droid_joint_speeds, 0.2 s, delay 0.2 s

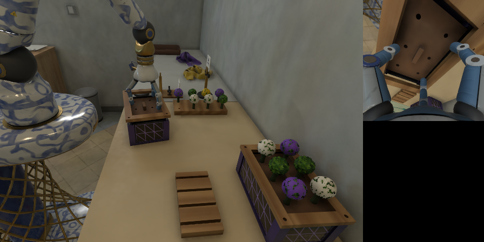R joints 7 23 32 122 -19 40 26, 412 131 922, -1 0 -100, 98 20 -1, 114, tips 0 -61 146, 58 34 147, -58 33 147. Torso joints 544. Base. Camera 469 -571 1269, 10 84 -54, 99 -9 4

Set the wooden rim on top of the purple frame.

[-0.04, 0.07, -0.05, 0.01, -0.06, -0.07, 0.05, 0.00, 0.000, 0.000, 0.000, 0.000, 0.000, 0.000, -0.001, -0.001, -0.005, 0.000, 0.000, 0.000, 0.00]
